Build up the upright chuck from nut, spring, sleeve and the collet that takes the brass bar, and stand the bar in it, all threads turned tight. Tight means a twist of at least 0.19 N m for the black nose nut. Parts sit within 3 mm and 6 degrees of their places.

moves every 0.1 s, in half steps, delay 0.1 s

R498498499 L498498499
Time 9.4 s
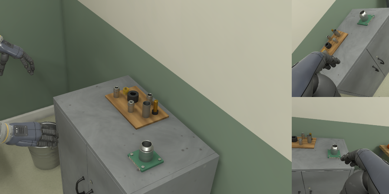C535 R424701469507585553597482517096t515488623i521606624m504606625r487607622l472604602e406717382 L382697559500600500402500480096t515512623i521394624m504394625r487393622l472396602e319705586

B503501498
R497500496 B510503493
L501500498 B519507487
B528510481
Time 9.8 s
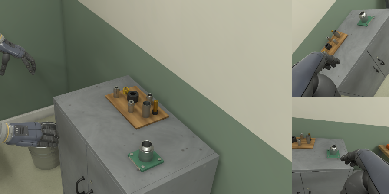C535 R427701469508585553597481515096t515488623i521606624m504606625r487607622l472604602e408717382 L387696559500600500402500482096t515512623i521394624m504394625r487393622l472396602e325705587

B537513475
B545514469
R502500501 B550516465
B554517463
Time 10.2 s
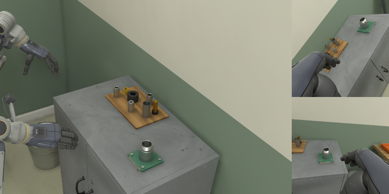C535 R443701468512585552598482508096t515488623i521606624m504606625r487607622l472604602e415717383 L409697561500600500401500490096t515512623i521394624m504394625r487393622l472396602e345705593

B557518461
B558518461
B556518461
B553517463
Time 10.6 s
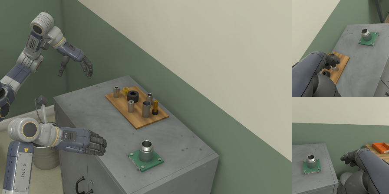C535 R467701464518585550598482496096t515488623i521606624m504606625r487607622l472604602e429717382 L444697561500600500400500502096t515512623i521394624m504394625r487393622l472396602e383705599

B549516466
B544514470
B537512474
B529510480
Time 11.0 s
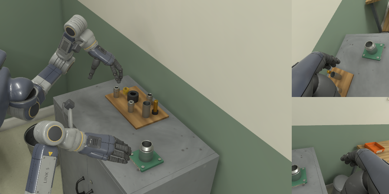C535 R486701458522585548597482486096t515488623i521606624m504606625r487607622l472604602e440717381 L473697556500600500401500512096t515512623i521394624m504394625r487393622l472396602e418705601

B519507487
B509503493
hold
hold
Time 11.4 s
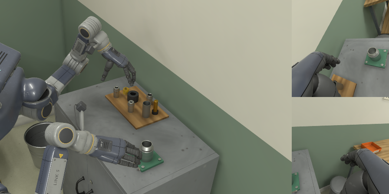C535 R492701456524585547597482483096t515488623i521606624m504606625r487607622l472604602e445717379 L483697554499600500401499515096t515512623i521394624m504394625r487393622l472396602e432705601

hold
hold
hold
hold
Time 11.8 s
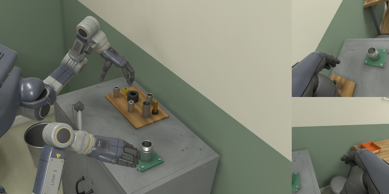C535 R492701455524585547597482483096t515488623i521606624m504606625r487607622l472604602e445717379 L483697554500600500401500515096t515512623i521394624m504394625r487393622l472396602e432705600

hold
hold
hold
hold
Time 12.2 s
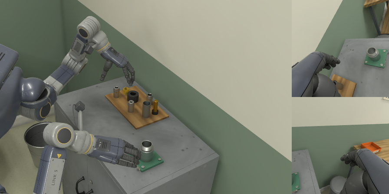C535 R492701456524585547597482483096t515488623i521606624m504606625r487607622l472604602e445717379 L483697554500600500401500515096t515512623i521394624m504394625r487393622l472396602e432705600

hold
Li501500500r500511501l500502501
Li502500500m501500500r500542494l502524507
Lm502500500r502564467l506554496
Li502500500r503552448l507562468
Lr502523454l504539454
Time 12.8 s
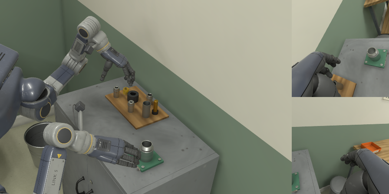C535 R492701456524585547597482483096t515488623i521606624m504606625r487607622l472604602e445717379 L483697554500600500401500515096t515512623i523395624m505394625r488436614l474422609e432705600

Lr501504475l502512462
hold
Lt500499500i500501500m500501500r500500497
L501502503t500491501i500512501m500509500r500500498l500500498
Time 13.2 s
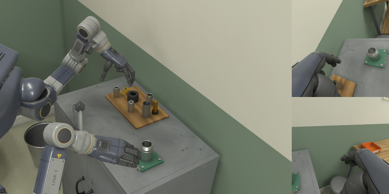C535 R492701456524585547597482483096t515488623i521606624m504606625r487607622l472604602e445717379 L483697554500600500401500515096t515512623i524395624m506394625r490460568l479461562e432705600

L505510507500504500500t500489501i500515501m500512500e488504505
L515520515503510499500t500485501i500513500m500512500e482510508
L522528523508518498500t500487500i500511500m500512500e476516512
L527536530509524496500t500487500i500505500m500512500e468516513
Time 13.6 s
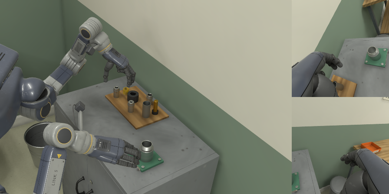C535 R492701455524585547597482483096t515488623i521606624m504606625r487607622l472604602e445717379 L485700557500600502402500520075t515499624i524410625m506406625r490460566l478461560e429707602

L531542535511530497500t500493500i500506500m500510500e460516515
L535546537511532497500t500495500i500504500m500505500e476526510
L537546538510532494500t500496500i500503500e495538504
L537546538511534492500t501485499i499507500m500506499r500499498l501500498e504548502
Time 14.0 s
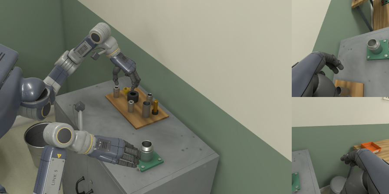C535 R492701456524585547597482483096t515488623i521606624m504606625r487607622l472604602e445717379 L492708564503600508408499539057t515489624i524417625m506417625r490460566l478461560e424711604

L535548537511534492500t500496500i500503500m500503500r500499500l501500499e504544500
L534548538511532492500t500503500i500499500m501500500r500500501e505542498
L534546538511532492500i500497500l500500501
L535546537509534491500i500498500
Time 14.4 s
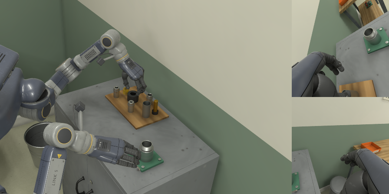C535 R492701456524585547597482483096t515488623i521606624m504606625r487607622l472604602e445717380 L501719572510598514420500560047t515483624i524421625m506420625r490460566l479461559e424720604

L535548537509534491500m500499500
L534548538508534489500
L532546538508534489500
L530546534507530490500e512522490
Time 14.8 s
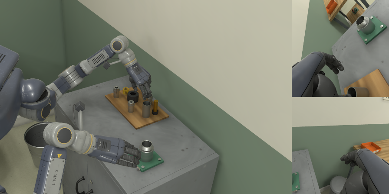C535 R492701456524585547597482483096t515488623i521606624m504606625r487607622l472604602e445717380 L509730581521596516438500578054t515488624i523419625m507418625r490460566l479461560e427728603

L527542530506526492500e509516491
L518536521504518493500e507510495
L510526512502510496500e505512496
L503514504
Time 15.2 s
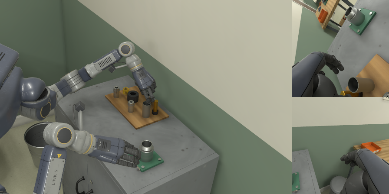C535 R492701456524585547597482483096t515488623i521606624m504606625r487607622l472604602e445717379 L516739588529594515454500589054t515488624i523419625m507418625r490460566l479461560e429732601

L498504499
hold
hold
hold
hold
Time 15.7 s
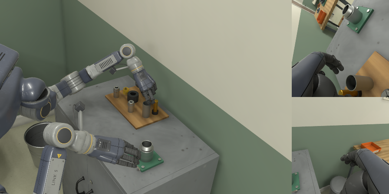C535 R492701456524585547597482483096t515488623i521606624m504606625r487607622l472604602e445717379 L516741589530594515455500589054t515488624i523419625m507418625r490460566l479461560e429733601

hold
L497494496
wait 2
L496498498
hold
L496500498
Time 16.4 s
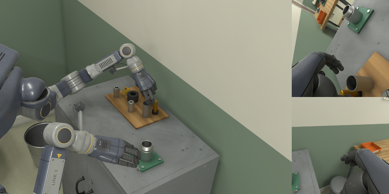C535 R492701456524585547597482483096t515488623i521606624m504606625r487607622l472604602e445717379 L516741588530594515455500589054t515488624i523419625m507418625r490460566l479461560e429733601

L496508498
L498520499
L497530501
L497534501t500494500i500505500m500505500
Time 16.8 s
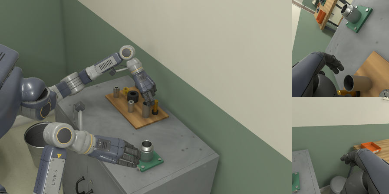C535 R492701456524585547597482483096t515488623i521606624m504606625r487607622l472604602e445717379 L516744588530594515455500589054t515488624i523419625m507418625r490460566l479461560e429735601

L498526499t500488500i500512500m500512500
L499516497t500488500i500512500m500512500
Lt500489500i500512500m500512500
Lt500500499i500500499m500499500r500500499
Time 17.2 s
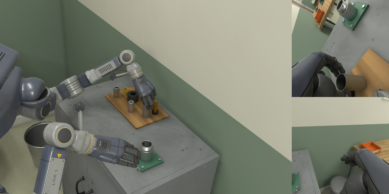C535 R492701456524585547597482483096t515488623i521606624m504606625r487607622l472604602e445717379 L516749589530594515455500589034t515478624i524429626m506429625r490460566l479461560e428739600

Lt501493498i500502499m500501499r500500498l500500498
Lt502485496i499505498m499504497r500500497l501500497
Lt502483496i499507498m499506497r500500497
L496498498t501483496i499510498m500508497r500500497l501499497
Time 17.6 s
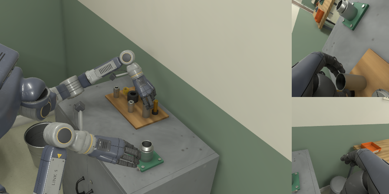C535 R492701456524585547597482483096t515488623i521606624m504606625r487607622l472604602e445717379 L516749589530594515455500589032t515476624i524429625m506430624r490460564l479461557e428739600

Lm500508498r500500497
Lr500500497l500500498
L496494498r500500497l500500498
L496486498l500500498
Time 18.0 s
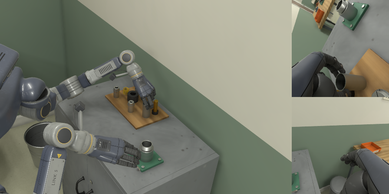C535 R492701456524585547597482483096t515488623i521606624m504606625r487607622l472604602e445717379 L516749589530594515455500589031t515477624i524430625m506430625r490460561l479460555e427739600

L498472495t502483496r500499497l500499498
L499452481e511468506
L498436461
L497438433500502500500r500499499l500499498
